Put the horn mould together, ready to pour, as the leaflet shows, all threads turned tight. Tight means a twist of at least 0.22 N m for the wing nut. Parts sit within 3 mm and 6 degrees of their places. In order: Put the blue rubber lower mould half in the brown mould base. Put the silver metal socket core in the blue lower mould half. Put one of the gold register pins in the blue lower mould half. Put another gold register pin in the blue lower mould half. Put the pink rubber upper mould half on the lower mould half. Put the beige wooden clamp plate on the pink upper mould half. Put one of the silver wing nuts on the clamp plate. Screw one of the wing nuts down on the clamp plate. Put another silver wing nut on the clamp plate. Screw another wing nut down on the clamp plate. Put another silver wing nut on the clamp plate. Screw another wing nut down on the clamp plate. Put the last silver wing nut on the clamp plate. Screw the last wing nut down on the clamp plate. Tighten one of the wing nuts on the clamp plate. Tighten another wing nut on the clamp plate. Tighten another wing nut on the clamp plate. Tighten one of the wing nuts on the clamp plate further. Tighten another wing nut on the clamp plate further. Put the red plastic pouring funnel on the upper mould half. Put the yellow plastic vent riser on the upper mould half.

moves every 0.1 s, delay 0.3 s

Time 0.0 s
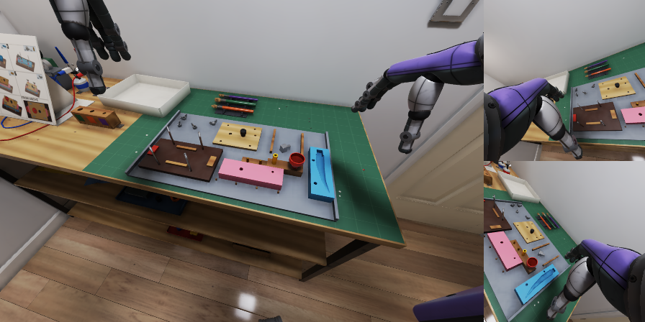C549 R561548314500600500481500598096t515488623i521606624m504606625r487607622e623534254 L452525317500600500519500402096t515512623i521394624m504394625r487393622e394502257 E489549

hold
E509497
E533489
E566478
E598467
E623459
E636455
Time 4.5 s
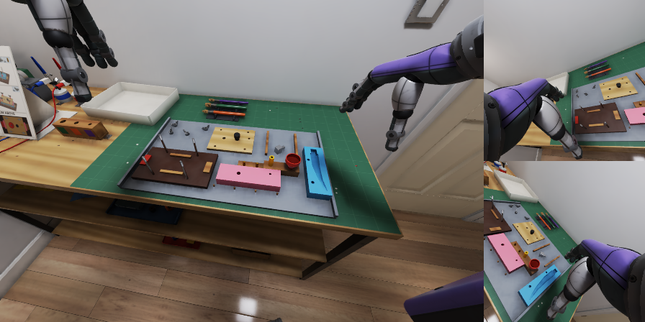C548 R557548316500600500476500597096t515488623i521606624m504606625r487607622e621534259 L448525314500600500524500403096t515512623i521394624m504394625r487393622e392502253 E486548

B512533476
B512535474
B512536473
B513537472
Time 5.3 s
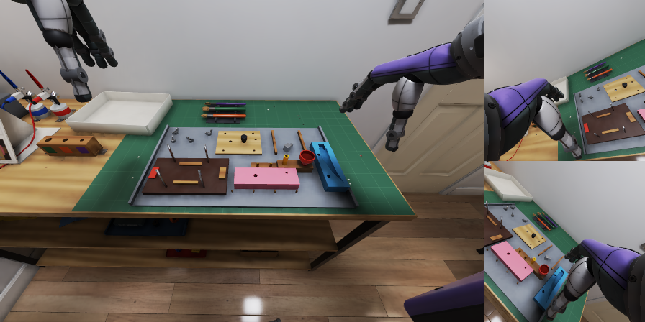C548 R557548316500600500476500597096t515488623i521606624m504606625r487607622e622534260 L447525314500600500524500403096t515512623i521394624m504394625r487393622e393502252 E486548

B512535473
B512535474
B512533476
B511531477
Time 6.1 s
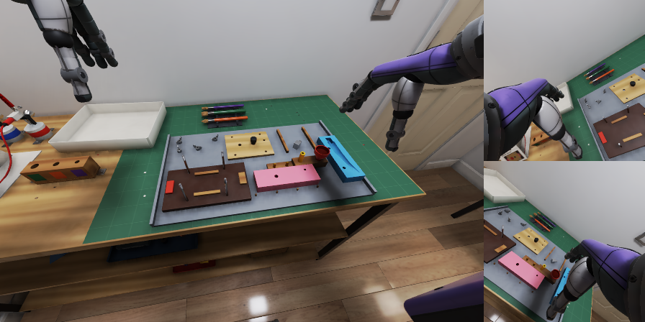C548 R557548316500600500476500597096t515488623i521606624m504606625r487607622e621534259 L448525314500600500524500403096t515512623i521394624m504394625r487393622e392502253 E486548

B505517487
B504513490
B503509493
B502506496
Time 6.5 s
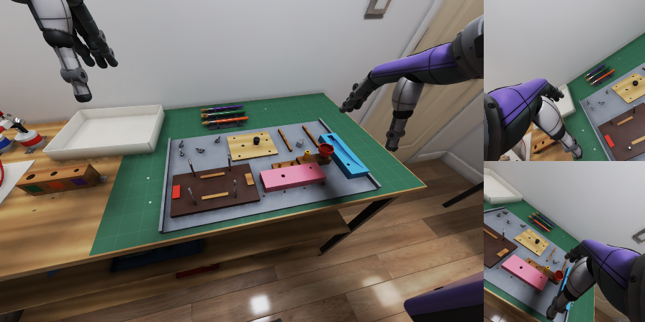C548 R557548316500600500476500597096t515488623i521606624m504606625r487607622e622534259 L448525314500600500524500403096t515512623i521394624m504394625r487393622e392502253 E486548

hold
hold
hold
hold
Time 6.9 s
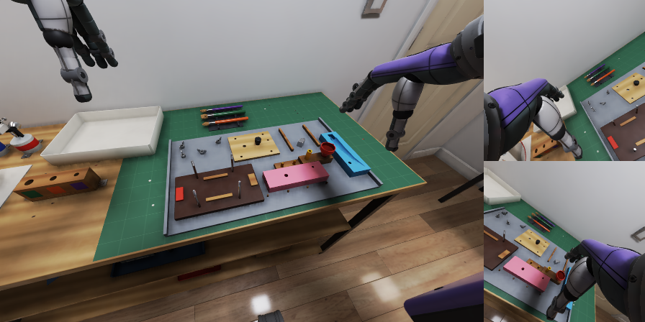C548 R557548316500600500476500597096t515488623i521606624m504606625r487607622e622534260 L448525314500600500524500403096t515512623i521394624m504394625r487393622e393502252 E486548

hold
L500499500
L500493500
L499487500
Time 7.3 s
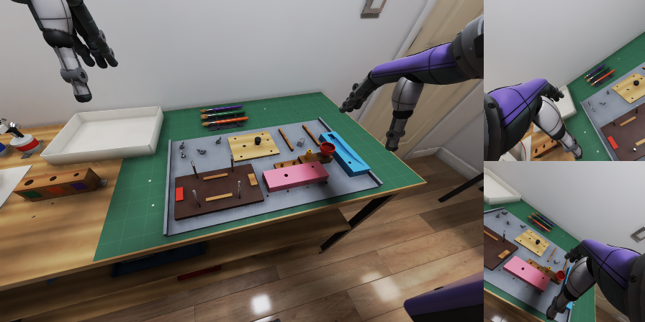C548 R557548316500600500476500597096t515488623i521606624m504606625r487607622e622534260 L448525314500600500524500403096t515512623i521394624m504394625r487393622e393502252 E486548

L490487497
L479491494
L464497491
L453503489
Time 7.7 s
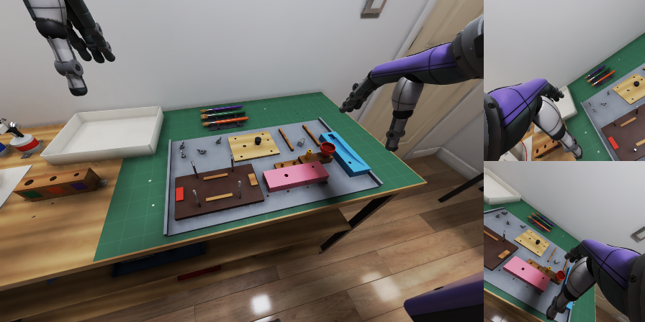C548 R557548316500600500476500597096t515488623i521606624m504606625r487607622e622534260 L447522314500600500524500403096t515512623i521394624m504394625r487393622e393501252 E486548

L448506487e478516463
L447506487
L448505487
L447506487
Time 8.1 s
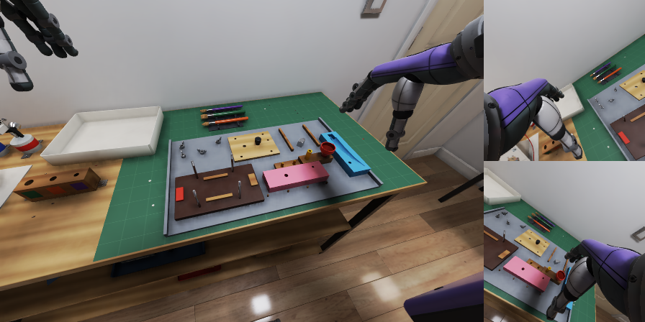C548 R557548316500600500476500597096t515488623i521606624m504606625r487607622e622534260 L433521311500600500524500403096t515512623i521394624m504394625r487393622e386505243 E486548

L447506487
L449505487
L461504490
L473503494
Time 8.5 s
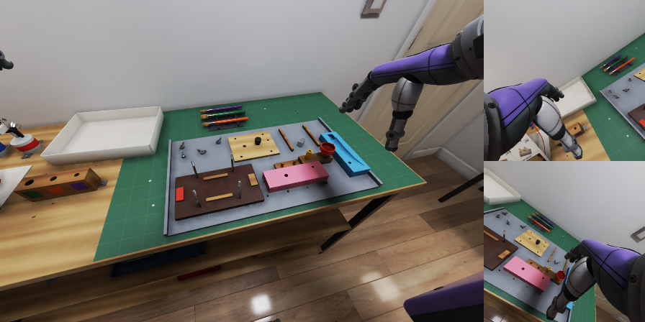C548 R557548316500600500476500597096t515488623i521606624m504606625r487607622e622534260 L410523305500600500524500403096t515512623i521394624m504394625r487393622e379513227 E486548

L486502497
hold
hold
hold
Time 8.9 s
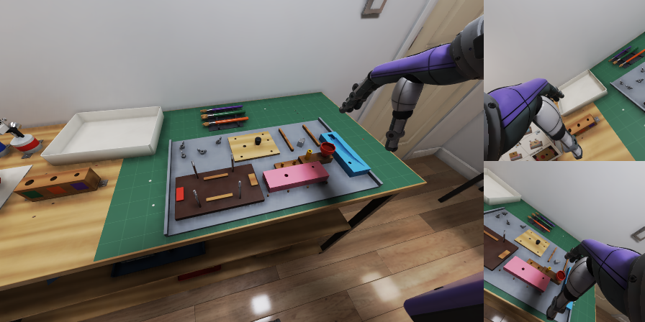C548 R557548316500600500476500597096t515488623i521606624m504606625r487607622e622534260 L393525301500600500524500403096t515512623i521394624m504394625r487393622e377518218 E486548

hold
hold
hold
R501501501499502501500
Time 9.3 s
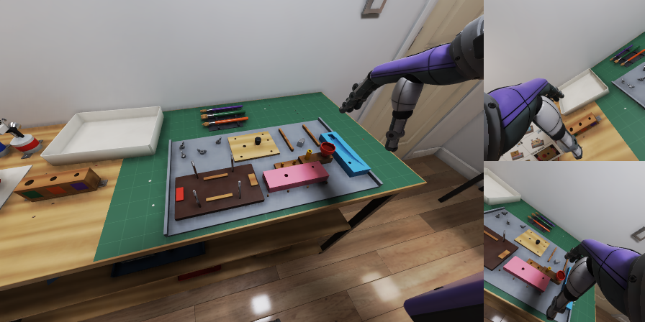C548 R557548316500600500476500597096t515488623i521606624m504606625r487607622e622534260 L391525300500600500524500403096t515512623i521394624m504394625r487393622e377518217 E486548

R502502503499503502500
R502503504498505502500
R503504506497506503500e499504503
R504505507497508504500e498507504
R504506508496509505500e498506504
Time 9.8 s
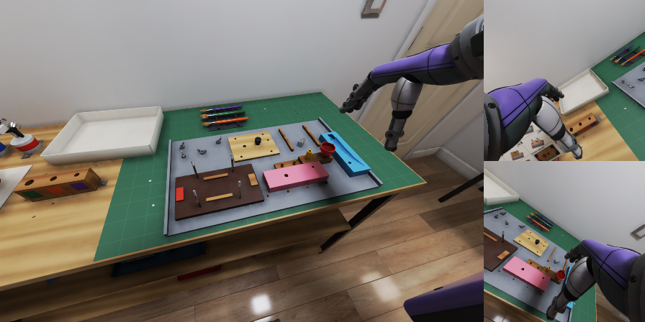C548 R558549317499600499478501598096t515488623i521606624m504606625r487607622e622534260 L391525300500600500524500403096t515512623i521394624m504394625r487393622e377518217 E486548

R504507509495510505500e497505506
R504508510495511505500e497505506
R504509511495513505500e497507507
R503510512494513505500e496507509 Le500498498
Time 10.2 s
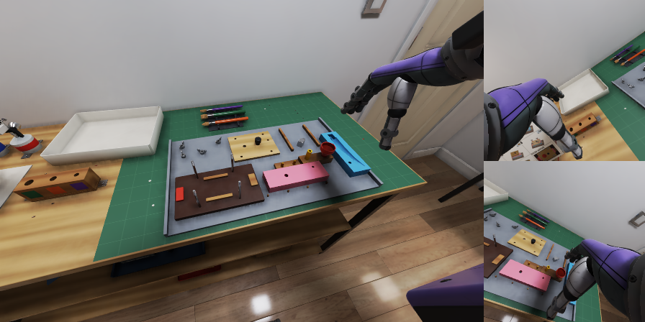C548 R559551320492600494489505599096t515488623i521606624m504606625r487607622e622536261 L391525300500600500524500403096t515512623i521394624m504394625r487393622e377518217 E486548

R502511513494514505500e495505510
R502512514494515504500e495505511
R502513514494516503500e494505513
R502513515494516503500e493503513
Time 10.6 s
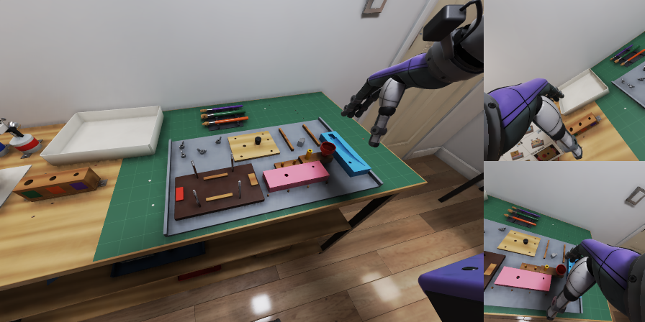C548 R560554323484598489505512599096t515488623i521606624m504606625r487607622e620539264 L391525300500600500524500403096t515512623i521394624m504394625r487393622e377518217 E486548

R501513516494516502500e493501514
R501513515494516500500e492500515
R501512515495516499500e492497515
R502511516496516498500e492494515
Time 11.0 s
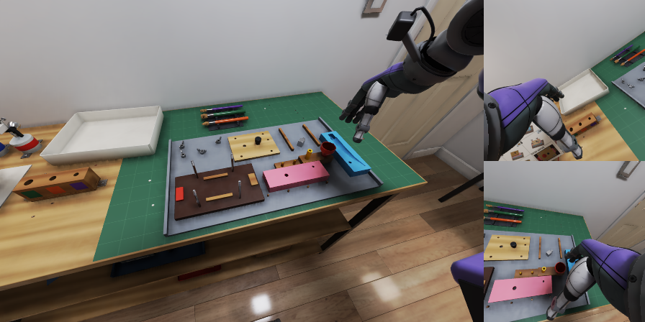C548 R561560330474595484529524593096t515488623i521606624m504606625r487607622e617541270 L391525300500600500524500403096t515512623i521394624m504394625r487393622e377518217 E486548

R504510516497517497500e492493515
R505508515497517496500e492492514
R507507515498517494500e492490514
R509505514499517493500e492489513
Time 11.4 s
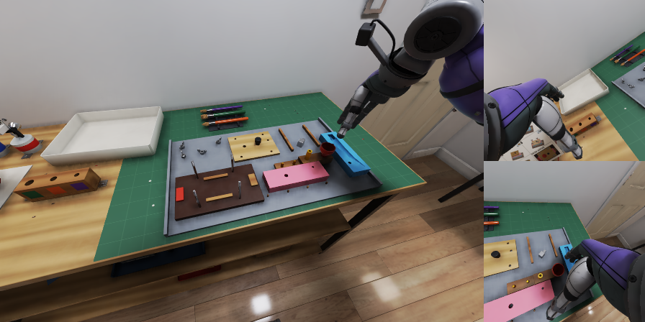C548 R561565336471594483548530582096t515488623i521606624m504606625r487607622e614540276 L391526300500600500524500403096t515512623i521394624m504394625r487393622e377518217 E486548

R510502513501516493500e493489511
R512500512502515493500e493487510
R514499511502514492500e494487508
R514497511503514492500e494487507
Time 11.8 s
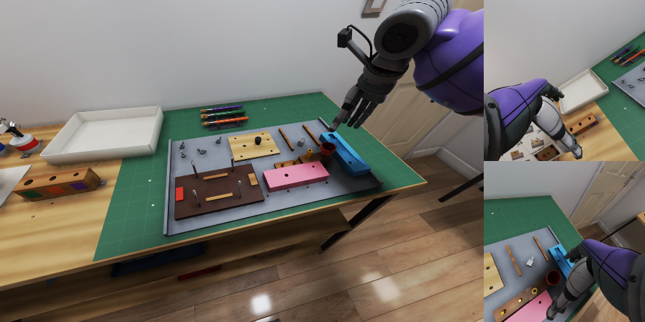C548 R565568344474596487572528564096t515488623i521606624m504606625r487607622e610535282 L391525300500600500524500403096t515512623i521394624m504394625r487393622e377518217 E486548

R514495510503513492500e495487506
R515495508503512493500e495488506
R515494507504511493500e497488504
R514493506504510494500e497489503
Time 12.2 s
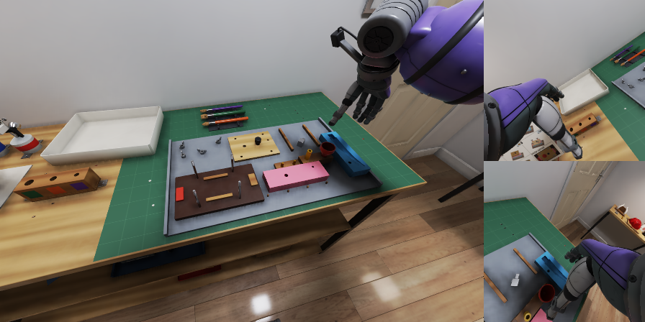C548 R571568350483598495587517546096t515488623i521606624m504606625r487607622e608530286 L391526300500600500524500403096t515512623i521394624m504394625r487393622e377518217 E486548

R512493504503508495500e498492502
R510495503502506496500e498494502
R507497502502505497500e499496502
R504497502502503498500e499497502
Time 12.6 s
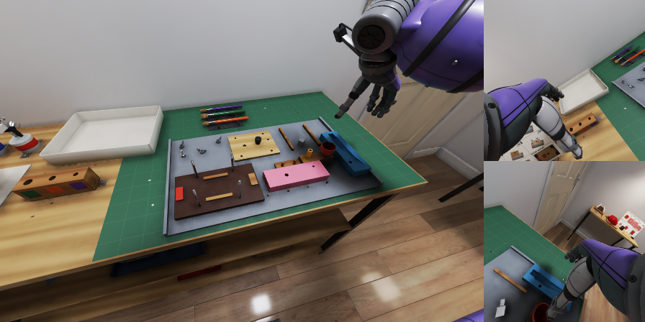C548 R578564353493600503595506531096t515488623i521606624m504606625r487607622e606524288 L391525300500600500524500403096t515512623i521394624m504394625r487393622e377518217 E486548

R502499501e499499501
Re500499501
hold
hold
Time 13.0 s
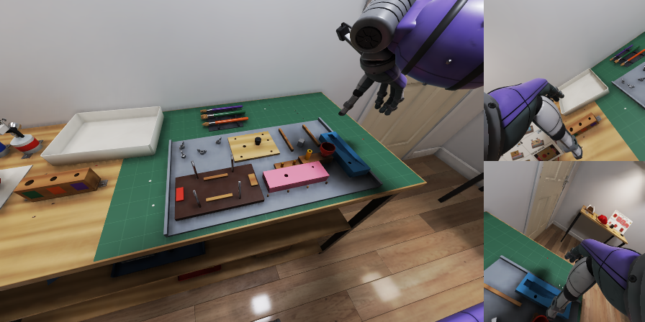C548 R581564354498600506597501524096t515488623i521606624m504606625r487607622e605523288 L391526300500600500524500403096t515512623i521394624m504394625r487393622e377518217 E486548

hold
R500503500t500505501i500495501m500494500r500495500
R500509500t500511501i500489501m500489500r500489500
R501525500t500511501i500488501m500488500r500488500
R501540500t500511500i500490500m500489500r500488500
R500548500t500511501i500495501m500497500r500494500
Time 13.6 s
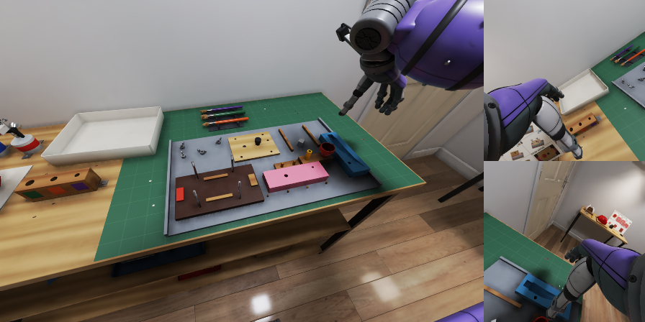C548 R581564354498600506597500524096t515489623i521604625m504605625r487606622e606523288 L391526300500600500524500403096t515512623i521394624m504394625r487393622e377518217 E486548

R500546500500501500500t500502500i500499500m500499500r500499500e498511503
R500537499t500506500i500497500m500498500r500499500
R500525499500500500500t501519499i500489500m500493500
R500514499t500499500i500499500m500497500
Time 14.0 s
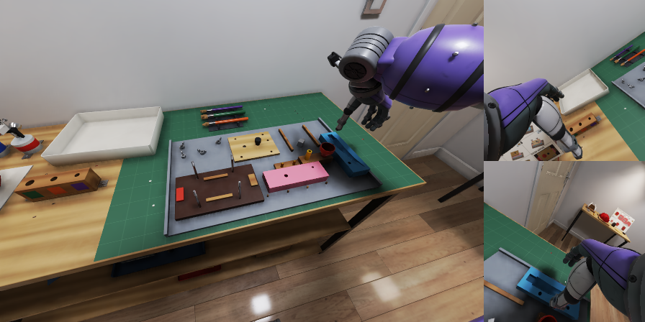C548 R581576354498600506597500524075t515502624i521591626m504592625r488592622e606528288 L391526300500600500524500403096t515512623i521394624m504394625r487393622e377518217 E486548

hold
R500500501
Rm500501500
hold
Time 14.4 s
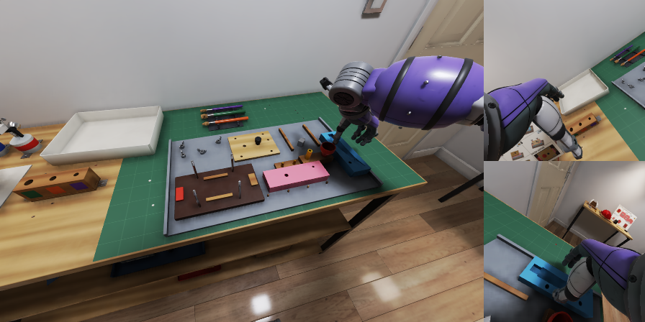C548 R581590354499600506597500523056t516515625i521584626m504588625r488590622e605530289 L391525300500600500524500403096t515512623i521394624m504394625r487393622e377518217 E486548

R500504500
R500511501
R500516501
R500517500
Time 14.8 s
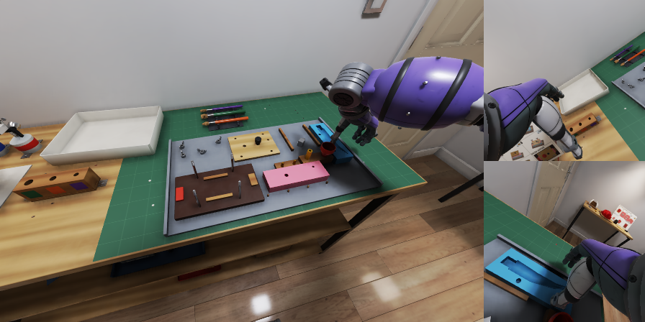C548 R581591354499600506597500523070t515504625i521589626m504589625r488590622e605530289 L391525300500600500524500403096t515512623i521394624m504394625r487393622e377518217 E486548

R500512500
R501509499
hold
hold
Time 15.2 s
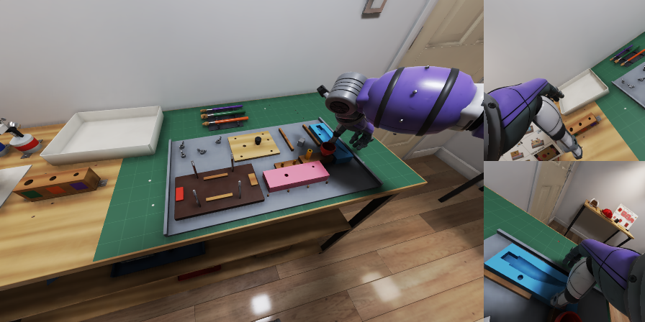C548 R581596355499600506597500523070t515504625i521589626m504589625r488590622e605532289 L391525300500600500524500403096t515512623i521394624m504394625r487393622e377518217 E486548

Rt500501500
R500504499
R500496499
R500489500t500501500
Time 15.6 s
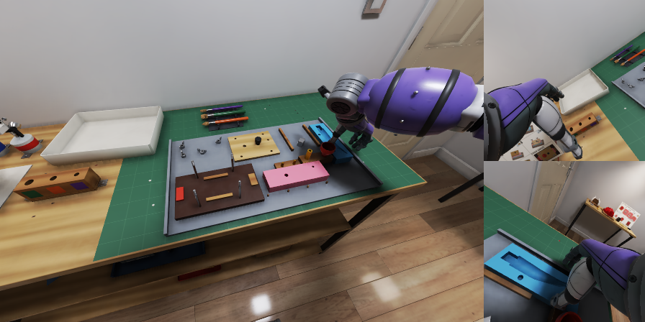C548 R582596355497600506597502523071t515503624i521589626m504589625r488590622e605532289 L391525300500600500524500403096t515512623i521394624m504394625r487393622e377518217 E486548

R500485500
R500487500
R500494500
R500498500
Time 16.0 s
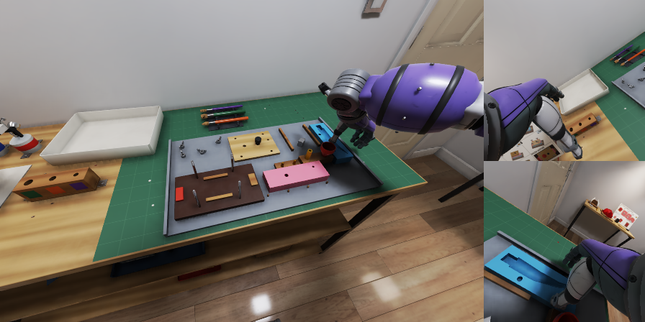C548 R581594354498600506597501523070t515504624i521589626m504589625r488590622e605532289 L391525300500600500524500403096t515512623i521394624m504394625r487393622e377518217 E486548

hold
hold
R495496507
R489493514500501500500e488495512
R486499517e483496517
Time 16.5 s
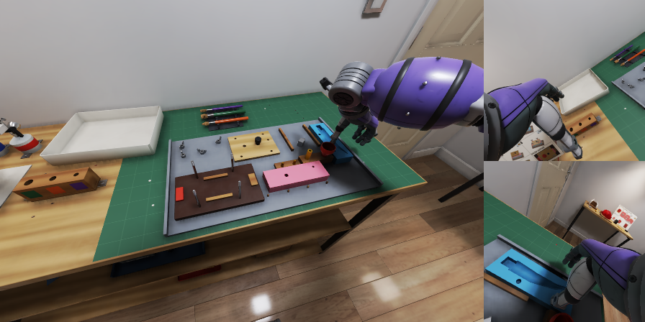C548 R581591354499600506597500523069t515505624i521589626m504589625r488590622e605531289 L391525300500600500524500403096t515512623i521394624m504394625r487393622e377518217 E486548

R487506516
R492506509
hold
R500501500
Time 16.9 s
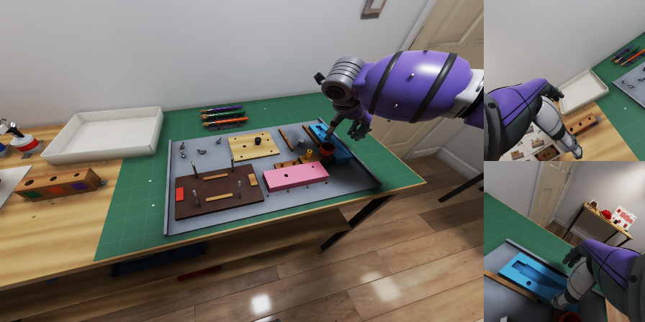C548 R578589359499600506597500522069t515505624i521589626m504589625r488590622e601530293 L391525300500600500524500403096t515512623i521394624m504394625r487393622e377518217 E486548

hold
R500502500
R500508500
R500515500500501500500
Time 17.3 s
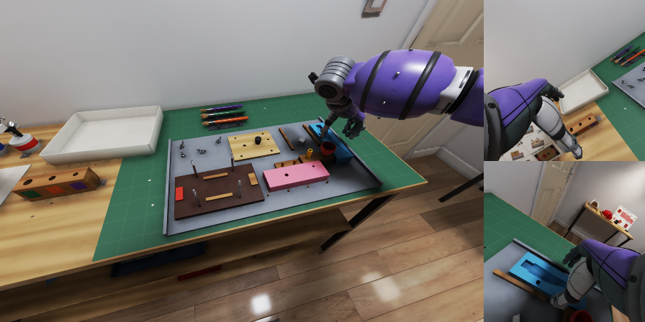C548 R576590361499600506597500522069t515505624i521589626m504589625r488590622e598530295 L391524300500600500524500403096t515512623i521394624m504394625r487393622e377517217 E486548

R500517500
R500515500
R500509500
R500503500
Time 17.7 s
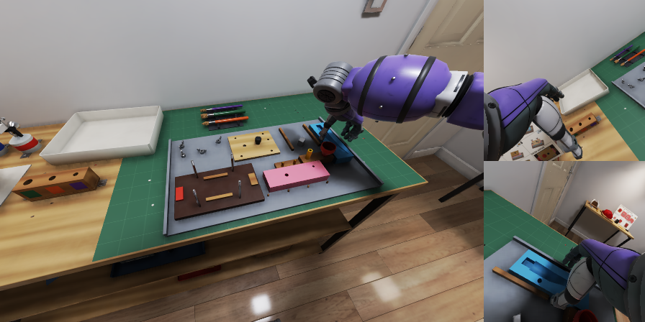C548 R576594362499600506598500522069t515505624i521589626m504589625r488590622e598531296 L391525300500600500524500403096t515512623i521394624m504394625r487393622e377517217 E486548

hold
hold
Rt500506500i500497499m500495500r500495500
hold
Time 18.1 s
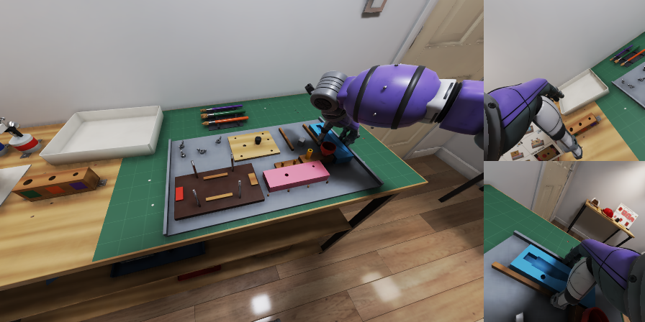C548 R576598362499600506598500521069t515505624i521589626m504589625r488590622e597533296 L391525300500600500524500403096t515512623i521394624m504394625r487393622e377517217 E486548

Ri500496500m500495500r500495500
Rt500505500i500494500m500495500r500495500
Rt500504500i500494500m500495500r500495500
Rt500499500i500495500m500495500r500495500
Rt500501500i500499500m500499500r500494500
